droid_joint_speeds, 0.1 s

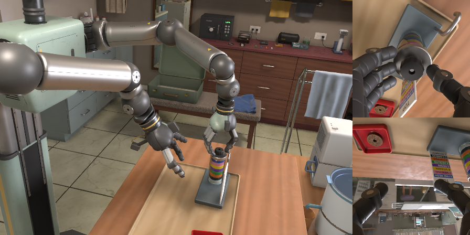R joints 111 33 -113 115 -56 -20 59, 602 -82 226, 54 19 -82, -34 94 0, 62, tips 0 -41 145, 23 103 129, 0 39 147, -23 102 129. L joints 102 11 -118 56 -75 24 -16, 673 147 168, 0 0 -100, 87 49 0, 40, tips 0 30 145, 23 -27 147, 0 -28 147, -23 -27 146. Torso joints 815. Base. Camera 830 -825 760, -29 85 -44, 94 35 6

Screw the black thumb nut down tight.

[-0.02, 0.00, -0.01, -0.01, 0.01, -0.01, -0.01, 0.50, 0.000, 0.000, 0.000, 0.000, 0.000, 0.000, 0.000, 0.000, 0.000, 0.000, 0.000, 0.000, 0.01, -0.01, -0.07, 0.01, 0.06, 0.04, 2.06, 0.69, 0.000, 0.000, 0.000, 0.000, 0.000, 0.000, 0.000, 0.000, 0.000, 0.000, 0.000, 0.000, 0.008, 0.000, 0.000, 0.00]
